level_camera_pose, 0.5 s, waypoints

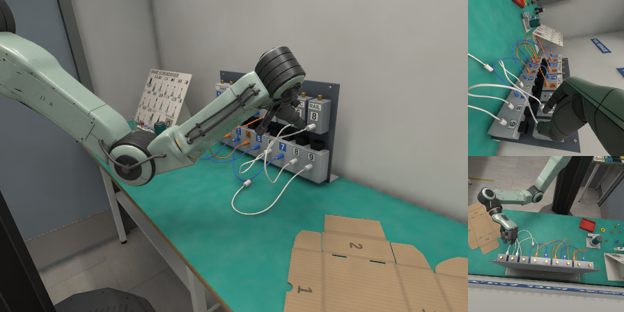R 149 225 702, 61 68 41, -45 -13 88, 9, tips 19 36 148, 21 76 150, 8 52 89, -14 48 80. Base. Camera 1194, -2 41 91, 100 5 0
R537556425561568541455487588009t500500500i500500500m500500500r500500500 B500500500

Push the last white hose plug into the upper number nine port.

R536556424561568541459483590010t500498501i499503501
